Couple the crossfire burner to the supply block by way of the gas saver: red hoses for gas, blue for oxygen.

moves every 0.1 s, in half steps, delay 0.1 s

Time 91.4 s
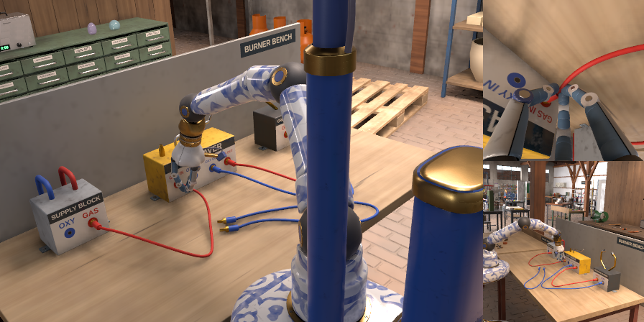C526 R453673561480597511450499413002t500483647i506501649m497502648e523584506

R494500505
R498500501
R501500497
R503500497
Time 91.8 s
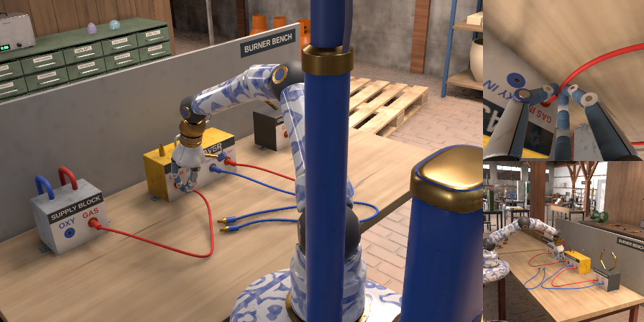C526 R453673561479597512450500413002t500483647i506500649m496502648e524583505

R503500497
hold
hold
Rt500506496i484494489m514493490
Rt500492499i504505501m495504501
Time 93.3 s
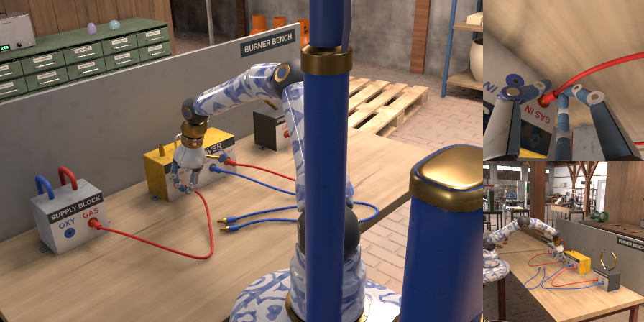C526 R453673560478597512451500413016t500470647i508505647m492504647e525582504

R524466476501494497500
R537458465505486496500
R552464454513474494500
R562478447520464491500
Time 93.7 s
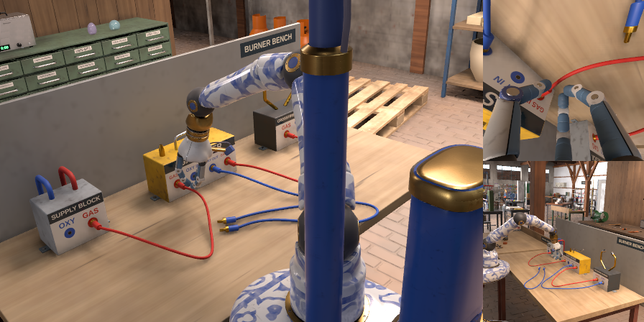C526 R460665554479597514457504410016t500470647i507504647m492504647e531575500

R565494446518458487500
R562504449510454484500
R557512456492454482500
R552518461476458480500
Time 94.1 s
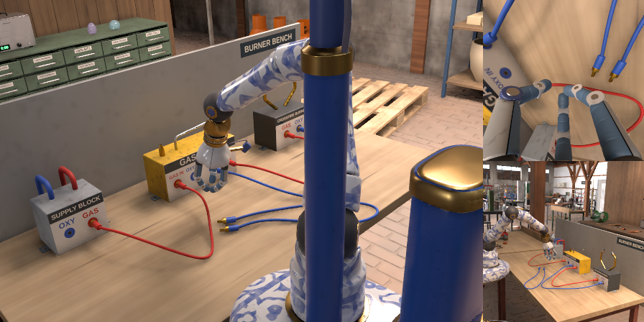C526 R473664542483597518489517402016t500470647i507504647m492504647e540565488

R546524466472466482500
R539524471478472486500
R531518477488482492500
R521514484494490496500
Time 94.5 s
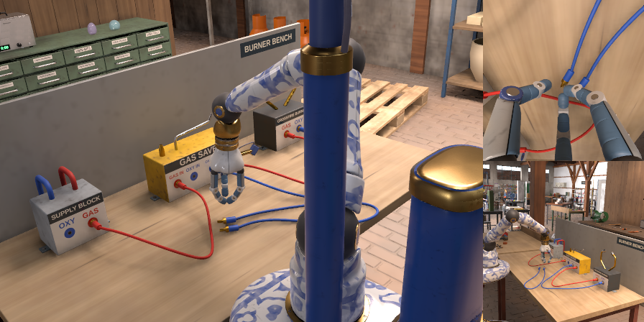C526 R483669534492600499515500401016t500470647i507504647m492504647e547569492

hold
R502502499
hold
hold
R508514498
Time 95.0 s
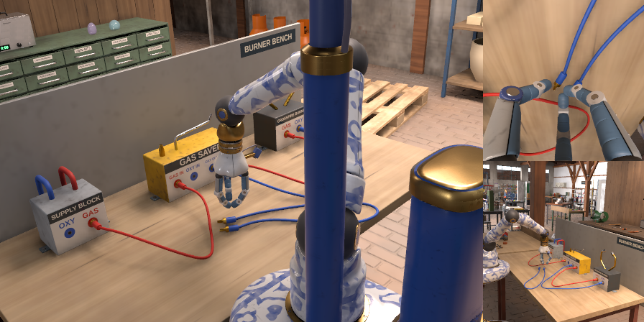C526 R485670533493600497517498402016t500470647i507504647m492504647e548570493

R515530495498500501500
R522548494e516520515
R521560493499502503500
R512550497
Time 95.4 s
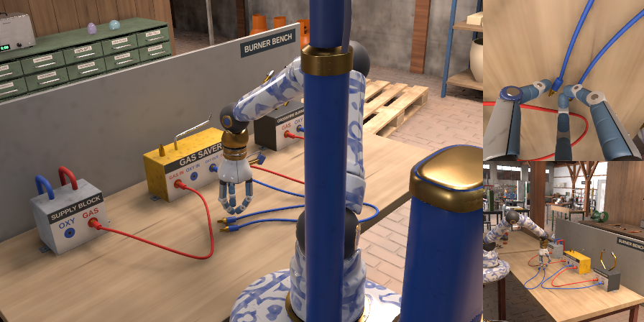C526 R488676532493600496517497402016t500470647i507504647m492504647e550572494

R504530498
R502514499
hold
hold
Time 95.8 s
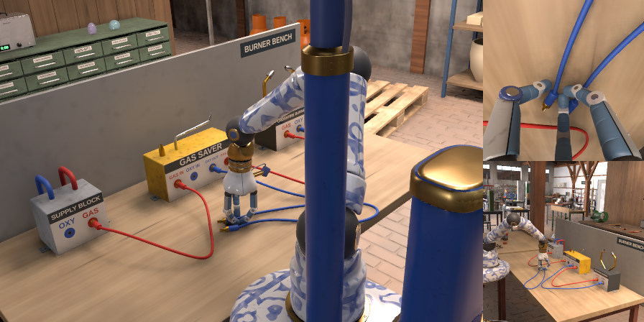C526 R490683532492600497517498401015t500470646i507504646m492504647e551575497

R502504499t500505500i497498500m504498499
R502502499
Rt500505500
R499502498t500505500i497498500m505498499
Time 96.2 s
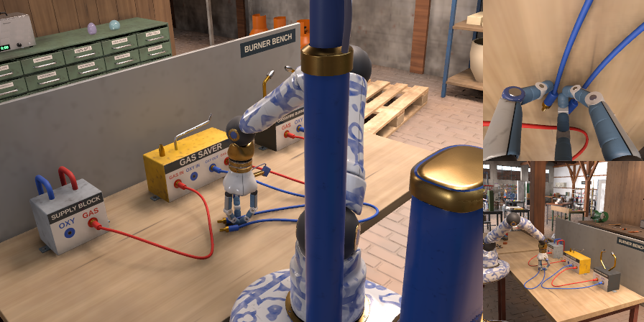C526 R490683532492600497517498401011t500474646i506503647m493503647e551574496

Rt500505500i495498500m506497499
Rt500505500i495498500m507497499
Rt500506500i495498499
Rt500506500
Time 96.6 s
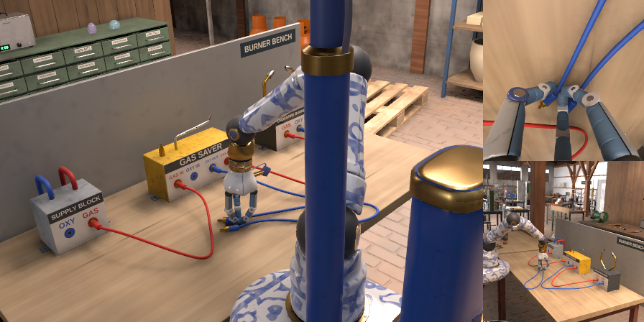C526 R490683531492600496517497401007t500478647i505501648m493502649e551574496

Rt500507499
R498504501t500508499
R500496500t500505498i492497496m510496495
R500484500t500510495i486493492m515492491
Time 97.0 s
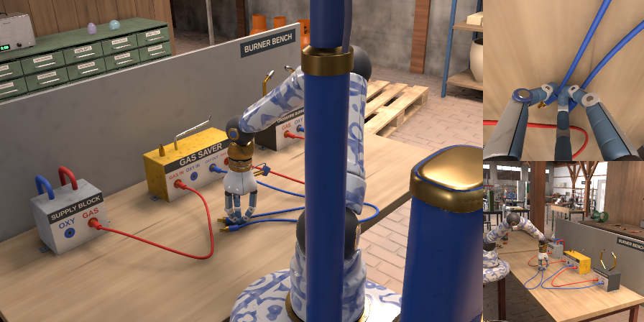C526 R490682531492600496517497401005t500482648i505502649m494503650e551574496

R500464500t500513494i482490489m519490488
R500452500t500509496i487493493m514493492
R500458500t500508497i488495494m512494493
R500470500
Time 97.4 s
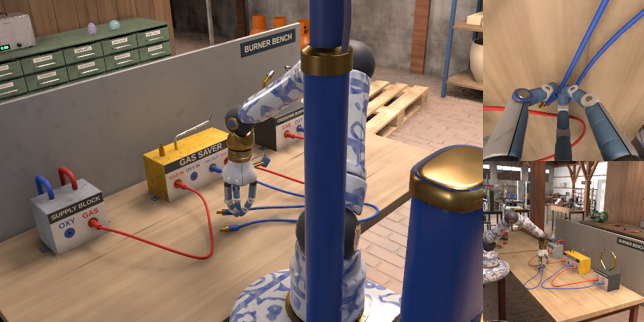C526 R490675531492600496516497401004t500482648i505501649m495502649e552571493

R500484500t500509496i487494492m514493492
Rt500511495i485493491m515492491
Rt500512495i484492490m517491490
Rt500513494i482492489m518491488
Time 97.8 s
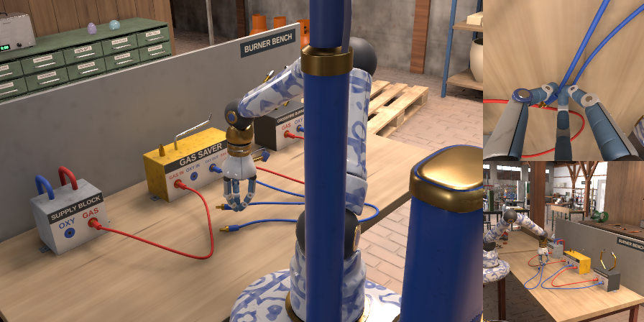C526 R490672531492600496517497401004t500482648i505501649m495502649e552570491

R498498501t500514493i480490487m520489487
R496494506500502500500
R493486514500508500500
R485478529502516499500m520490487
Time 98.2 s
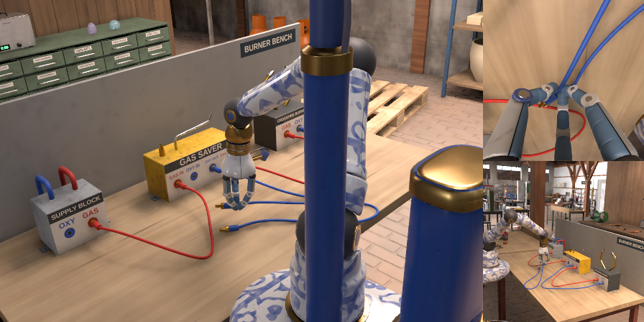C526 R489671532492600496515497401003t500482648i505501649m495502649e552570492

R477474541502524499500
R470478554501536502500t500513494i482492489m518491488
R467486562501542502500t500509496i487494492m513493492
R464498565501546502500t500510495i485493491m515493491
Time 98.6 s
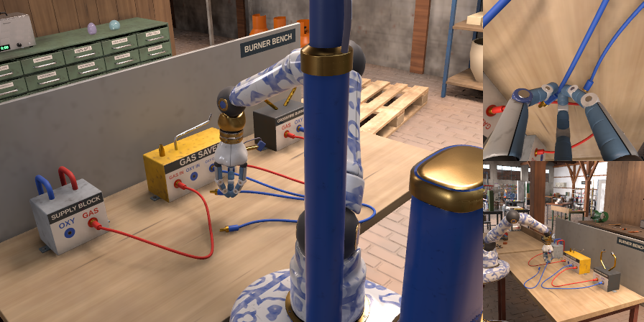C526 R484666542491600498493497400003t500482648i505501649m495502649e547571494

R463508563502548504500t500512495i484493490m516492490
R464516561502546504500t500513494i482492489m518491488
R461520560502542504500t500514494i481491488m519490488
R459522554502534504500t500515493i480491487m520490486
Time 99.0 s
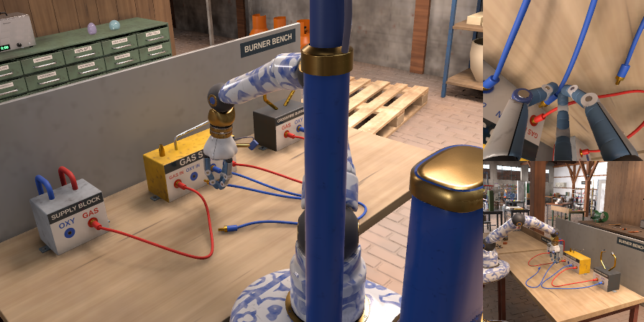C526 R476669556489599501459497409004t500482648i505501649m495502649e538577500

R463520544501524502500m520490487
R472514530503512501500
R481506520503504501500
R491500509t500513494i482492489m518491488
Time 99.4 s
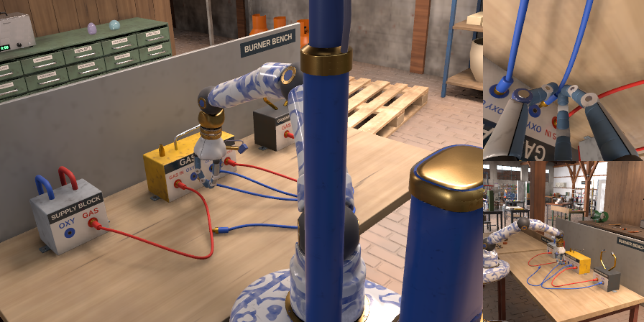C526 R469673565489599503446497416003t500482648i505501649m495502649e529584506

Rt500509496i487494492m513493492
Ri488495493m512494493
Rt500508496
hold
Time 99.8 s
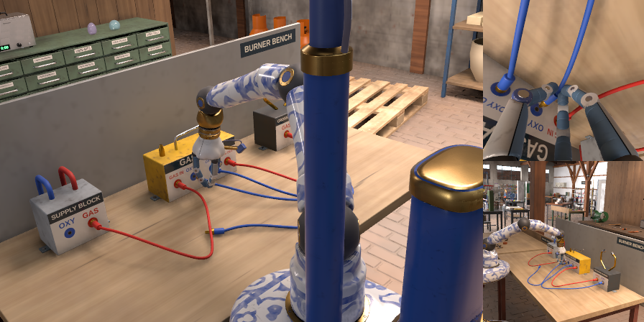C526 R468673566488599504446497416004t500481648i505501649m495502649e528585507

R498500501
R496500502501500502500t500509497
R495500504503502501500
R494500505503502501500
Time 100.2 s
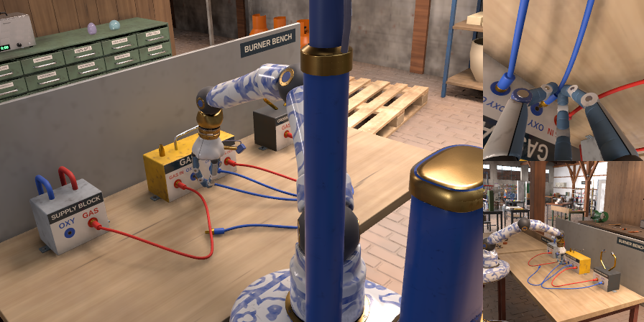C526 R468673566488599504446497416004t500481648i505501649m495502649e528585507

R494500505
R496500506501500502500
R496498506
R495498504e501508506
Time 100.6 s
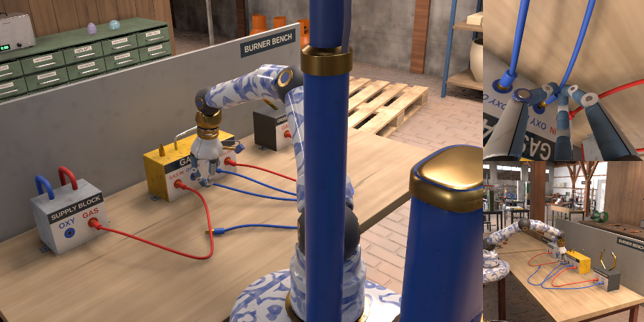C526 R467673567487599505446497416004t500482648i505501649m495502649e527586507

R494500505
R494500505
R495500504
Rt500509496m513493492
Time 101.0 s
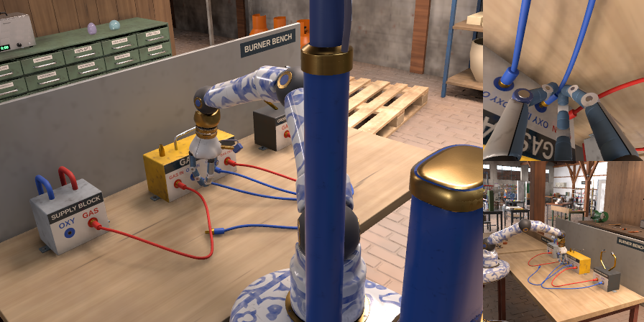C526 R466673568487599505445497416004t500482648i505501649m495502649e527587508

Rt500510496i486494492m514492492
Rt500511495i484493491m516492490
Rt500512494i483492489m517491489
R497498503503500503500t500518491i476488483m524487482
R494498505507500506500t500524487i469484475m531483474
R493500508509500509500t500524486i469484474m531482473
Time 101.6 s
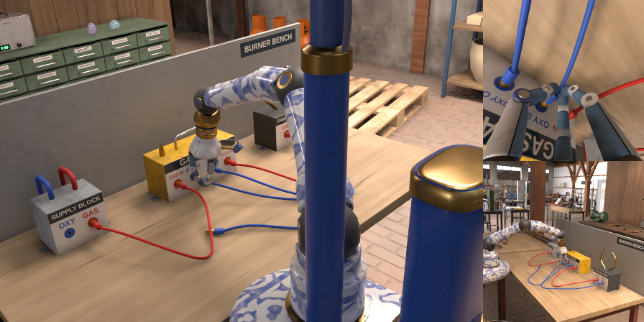C526 R466673569486599506445498416003t500482648i505501649m495502649e527587508

R490500511511500510500
R488500512510500508500
R484498512
R481498515
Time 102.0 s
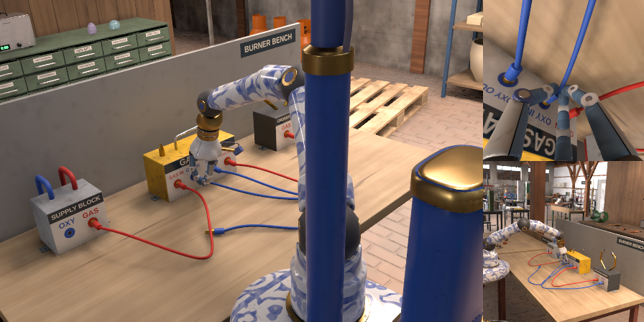C526 R464673570481597512445500416002t500483647i505501648m496503649e529586507

R481500515
R481500515m530482474
R481500515
R481500515
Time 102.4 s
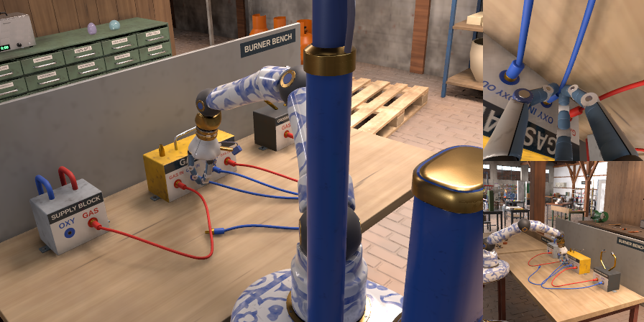C526 R463673571481597512445500416002t500483647i505500648m497503648e528587508

hold
R484500512
R490500507
R495500503
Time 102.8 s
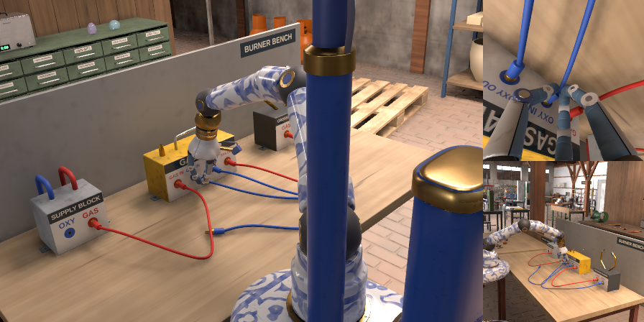C526 R463673571481597512445500416002t500483647i505500648m497503648e528587508

R499500498
R501500497
R501500497
R501500497
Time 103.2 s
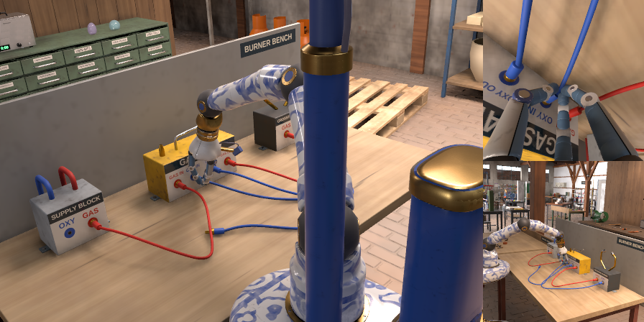C526 R464673570480597513445500416002t500483647i505500648m496502648e529585507

R501498497t500521489i471486478m528484478
Rt500515493i478490486m520489486
Rt500517492i476489484m522488484
R501500497t500519490i474488481m525486481
Rt500492499i504506501m495504501
hold
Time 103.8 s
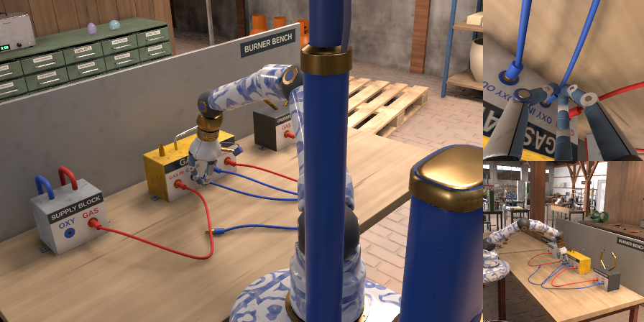C526 R464673570480597514446500416003t500482648i505500648m496502649e530585507

Rt500490499i504505500m495504500
Rt500493500i501502499m499501499
Ri499499498m501499498
Rt500498500m502499498
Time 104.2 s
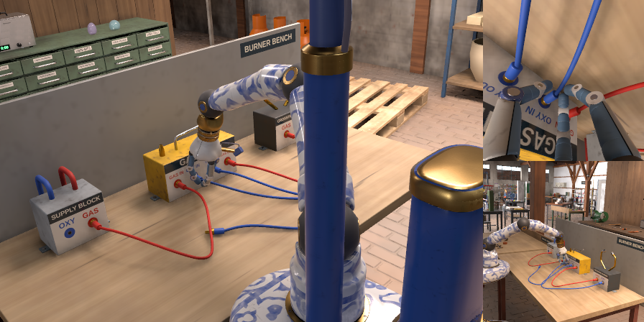C526 R464673570480597514445500416016t500471647i508504648m492505648e530585506

hold
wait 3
R506488493
R512476483
R521462464501494497500
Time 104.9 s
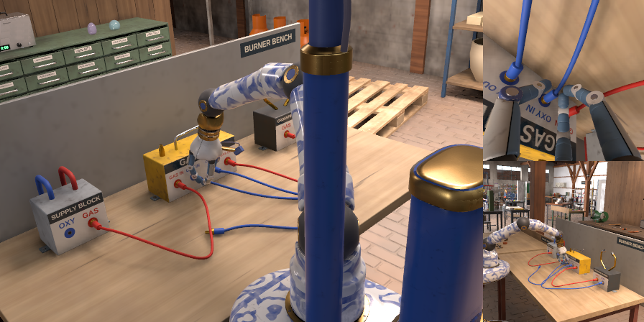C526 R465671569480597514445500416016t500470647i508504647m493504647e531584506

R527456444505486496500
R527466419515478495500
R525482405525468493500
R526494398521462488500e520434425
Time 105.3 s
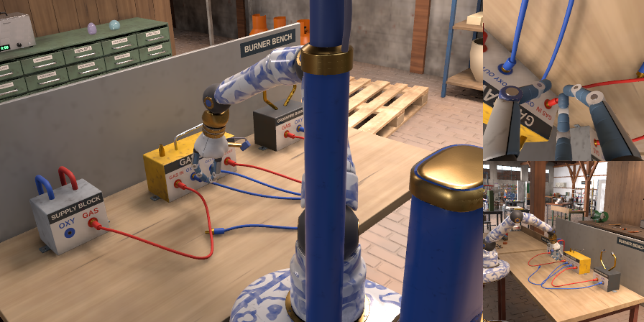C526 R470663555481596520457510410016t500470647i508504647m493504647e537571496

R523504401507460486500
R520512409486460484500
R515516418469464481500
R514520430467470482500
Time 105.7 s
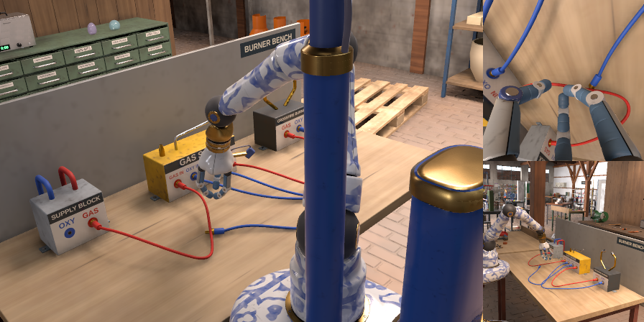C526 R475665534485598515486513402016t500470647i508504647m493504647e541561484

R513524437474474486500
R510522449484482490500
R504514470494490496500
R502508486497496499500
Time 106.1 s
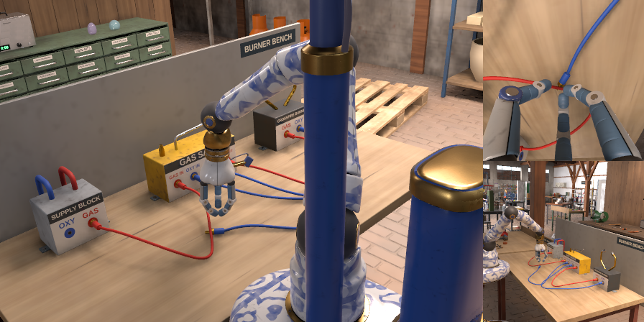C526 R477669521493600498503499400016t500470647i508504647m493504647e542564488

hold
hold
hold
R507512497
R515530493
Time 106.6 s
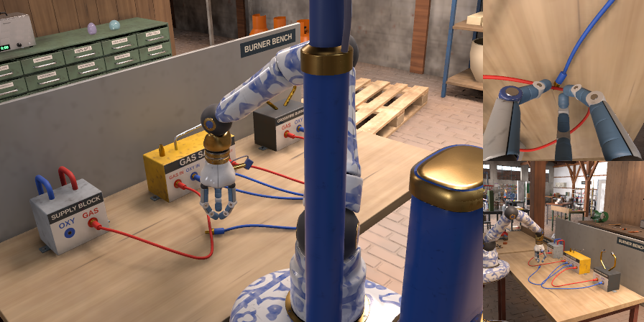C526 R477670520493600498504498400016t500470647i508504647m493504647e542564488

R520548491499500503500
R521560493
R514548496
R504530498
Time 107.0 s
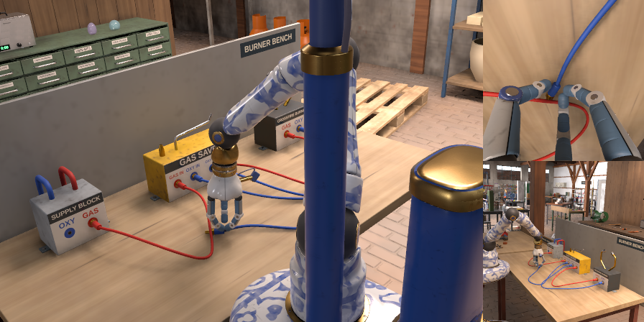C526 R481680518492600497504497400016t500470647i508504647m493504647e543567491

hold
Ri500501500
R500506500
Rt500501501i500502501
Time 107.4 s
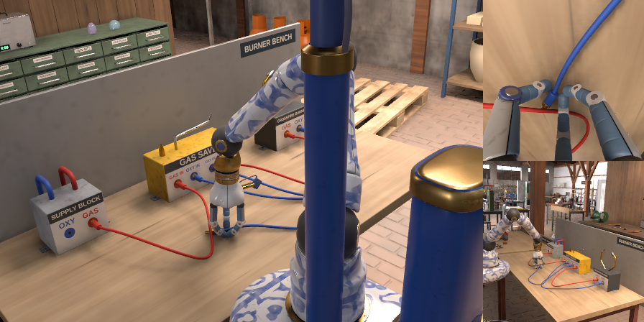C526 R482683518492600498504498400015t500470646i507504646m492504647e542568492

Rt500502500i498499500m503498499
R502504499t500504500i497498500m504498499
R502502499t500505500
hold
Rt500504500i496499500m505498499
Rt500505500i495498500m506497499
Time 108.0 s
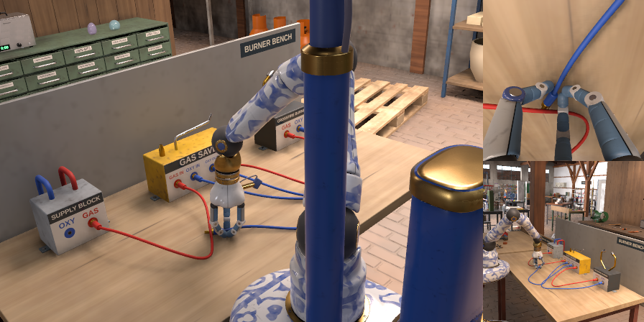C526 R482683518492600498504498400010t500475646i506502647m493503647e542568492

Rt500505500m507497499
Rt500505500i495498499
Rt500505500
Rt500506500
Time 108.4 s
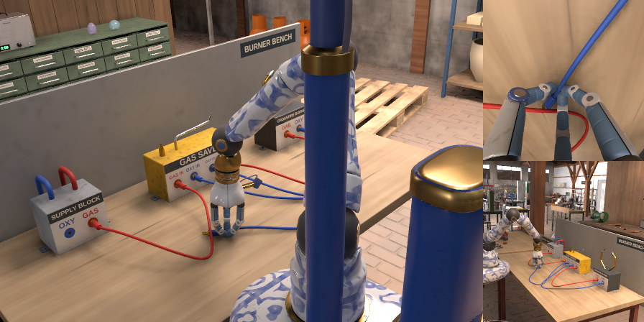C526 R482683518492600497504498400006t500479647i505501648m493502649e543568492

R501504502t500506499
R510500502t500504499i493497497m509497496
R521492502t500508496i488494493m514493492
R529472502t500512494i483491489m519490488
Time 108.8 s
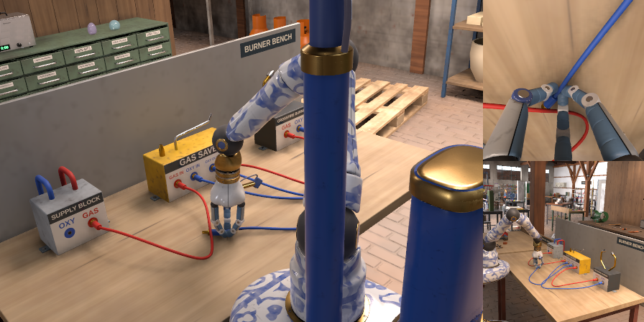C526 R483682518492600497504498400004t500482648i505502649m494503650e543568491

R529452502t500513493i481490487m521489486
R520452500t500513494
R506464499
R500482500
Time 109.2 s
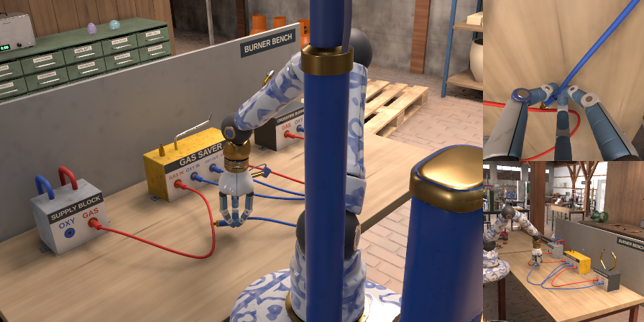C526 R488674518492600498504498400003t500482647i504501648m494502649e548563485

hold
hold
hold
hold
R489492496500502500500
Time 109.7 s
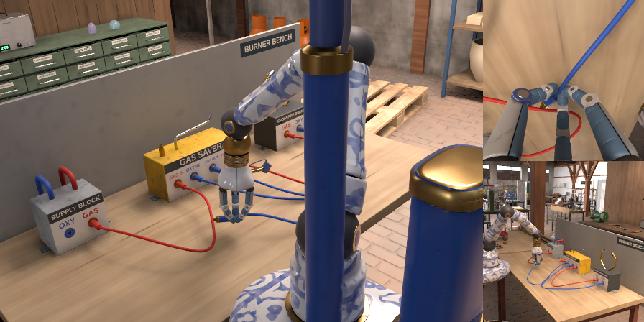C526 R488672518492600497504498400003t500482647i504501648m494502649e549562484

R474484492500504500500
R450474481501508502500
R428468474501512502500
R410470467501518502500
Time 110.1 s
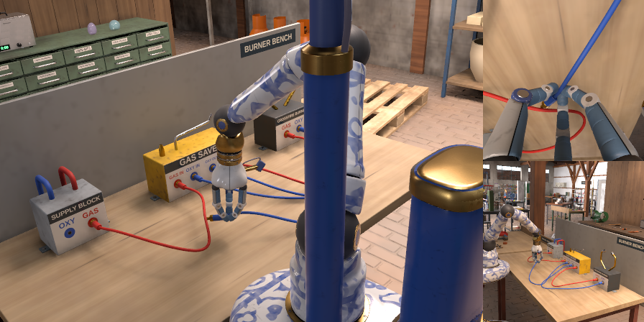C526 R482669516492600498501498400003t500482647i504501648m494502649e545561483

R397480464502522504500
R392492462503524505500e433502507
R392498462503526505500e429508508
R392502462503528505500
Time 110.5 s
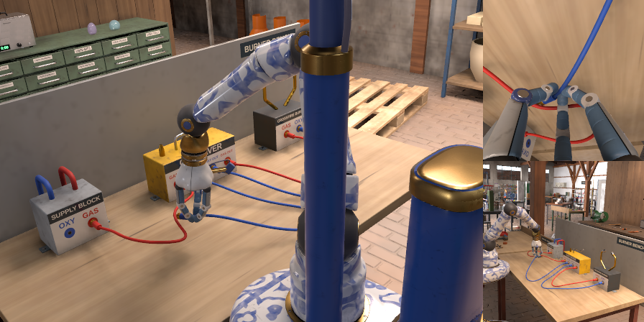C526 R461664509490599501485499401003t500482647i504501648m494502649e532560483

R394504461503528507500
R391504460502528508500
R391504460502528508500
R390506458502526508500
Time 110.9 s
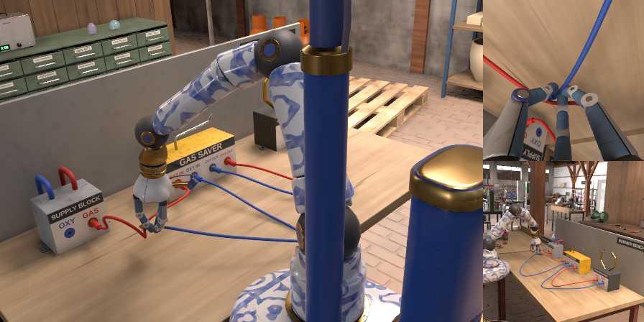C526 R437665501487599505464500407003t500482647i504501648m494501649e514563483

R391504460502524508500
R390508467502522508500i481491488
R391514478501520506500
R406524501501516506500
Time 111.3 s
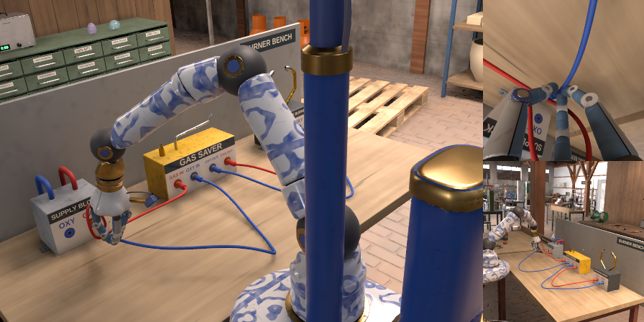C526 R413667494484598508447499415003t500482647i504501648m494500649e496569481

R429530528503512505500
R457522535502506504500
R475510527
R490502516
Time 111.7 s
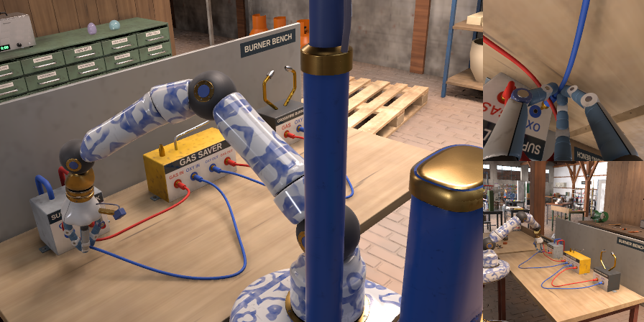C526 R397673496483598510439498421003t500482647i504501648m494501649e482580482

R498500505501500502500
hold
hold
hold
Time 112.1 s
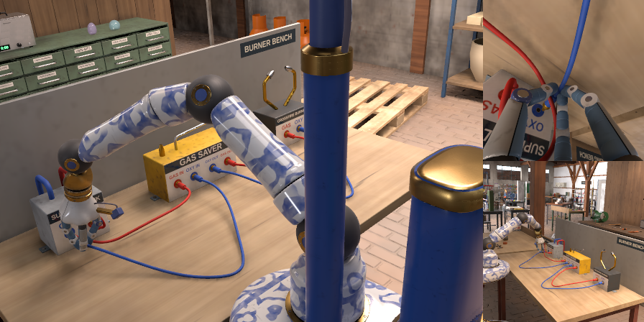C526 R396673498482598511439498421003t500482647i504501648m494501649e482581482

hold
R497496503497506499500
R494494505494512496500
R491494504492514493500
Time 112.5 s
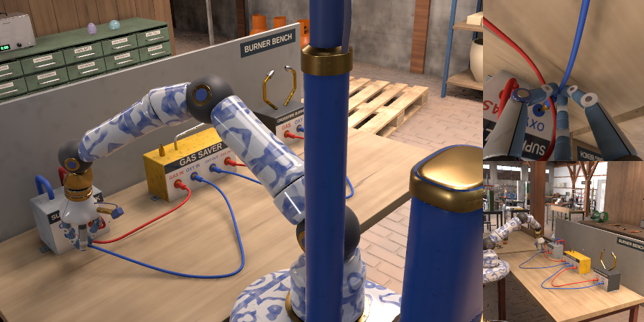C526 R395673499483598510438497422003t500482647i504501648m494501649e482581482

R491496504492514493500
R492498506
R494500507
R496500506
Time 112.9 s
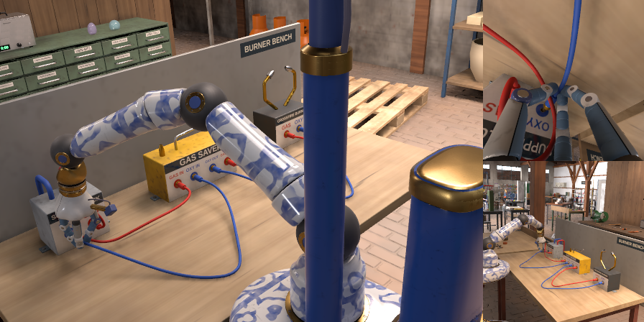C526 R394672500487599507431496428003t500482647i504501648m494501649e478585482

R495498504
R493498508
R493498508
R493500508
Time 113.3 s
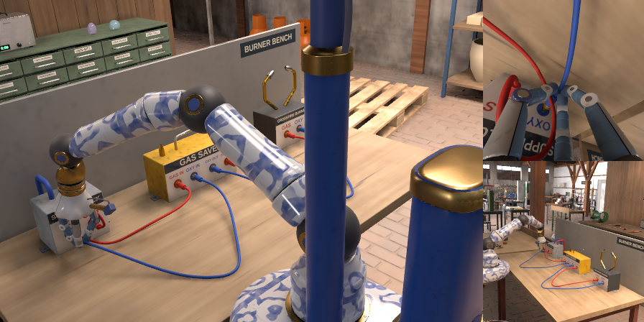C526 R393672500488599507431496428003t500482647i504501648m494501649e477586482

hold
R494500507
hold
hold
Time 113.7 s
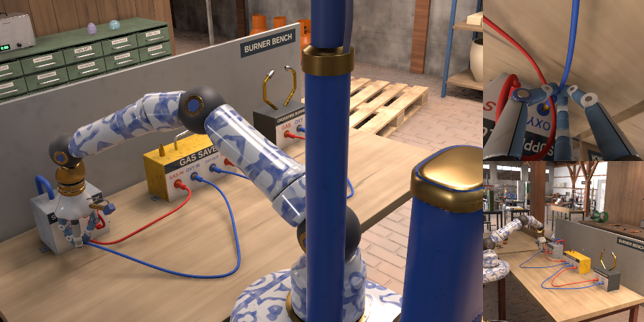C526 R393672500488599507431496428003t500482647i504501648m494501649e477587482

R499500503
R504500498
R506500495
R509498491e508492503
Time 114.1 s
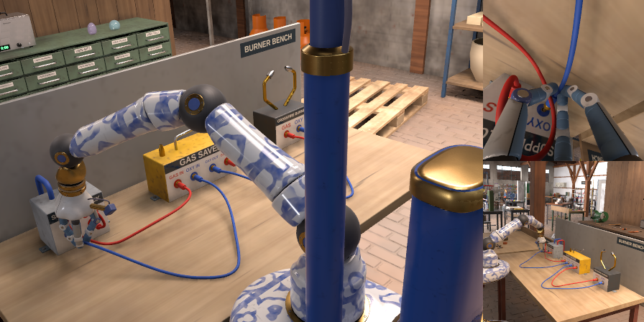C526 R394672500488599507431496428003t500482647i504501648m494501649e478586482

R507498492e504498505
hold
hold
hold
